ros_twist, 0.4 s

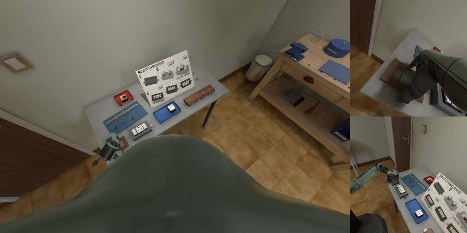R 362 388 17, 0 0 -100, 85 52 0, 69, tips 19 -4 149, 20 115 150, 8 52 89, -13 48 79. Base. Camera 95 -3 876, 49 -2 -87, -3 -100 0

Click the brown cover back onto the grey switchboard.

twist: {linear: {x: 0.000, y: 0.000, z: 0.000}, angular: {x: 0.00, y: 0.00, z: 0.00}}
gripper: {position: 0.047}
thumb: {thumb_x: 0.000, thumb_y: 0.019, thumb_z: 0.000}
index: {index_x: 0.000, index_y: -0.028, index_z: 0.001}
middle: {middle_x: 0.000, middle_y: 0.000, middle_z: 0.000}
ring: {ring_x: 0.000, ring_y: 0.000, ring_z: 0.000}
cmd_vel: {linear: {x: 0.000, y: 0.000}, angular: {z: 0.000}}
